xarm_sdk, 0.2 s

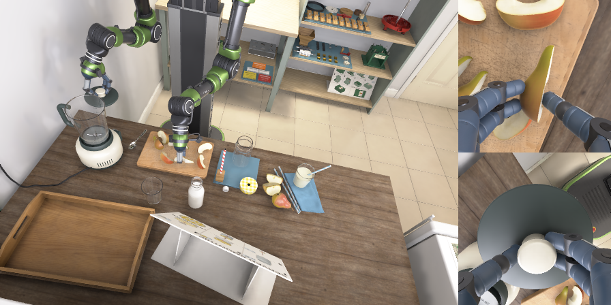R 366 -295 183, 0 0 -100, -86 50 0, 23, tips 0 -20 144, 12 19 146, -12 21 146. L 530 95 63, 0 0 -100, 98 19 0, 18, tips 0 16 145, 12 -18 146, -12 -20 146. Base. Camera 1220 289 1010, -63 0 -78, -15 98 12
right.set_servo_cartesian([365.6, -295.2, 183.0, 179.9, -0.1, -120.2])
right.set_gripper_position(155)
right.move_thumb(0.0, -20.3, 143.8)
right.move_index(11.5, 19.0, 145.9)
right.move_middle(-11.5, 20.7, 146.0)
left.set_servo_cartesian([530.2, 94.6, 62.8, 179.9, 0.0, 101.0])
left.set_gripper_position(124)
left.move_thumb(0.0, 16.0, 144.6)
left.move_index(11.5, -18.4, 146.1)
left.move_middle(-11.5, -20.3, 146.1)
base.move(0.0, 0.0, 0.0)

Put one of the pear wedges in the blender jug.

right.set_servo_cartesian([365.6, -295.2, 182.9, 179.9, -0.1, -120.2])
right.set_gripper_position(54)
right.move_thumb(0.0, 8.8, 129.8)
right.move_index(11.5, -6.9, 134.0)
right.move_middle(-11.5, -9.3, 132.0)
left.set_servo_cartesian([535.3, 53.9, 125.6, 180.9, -0.4, 97.4])
left.set_gripper_position(25)
left.move_thumb(0.0, 5.4, 140.7)
left.move_index(11.5, -8.8, 143.1)
left.move_middle(-11.5, -11.1, 143.4)
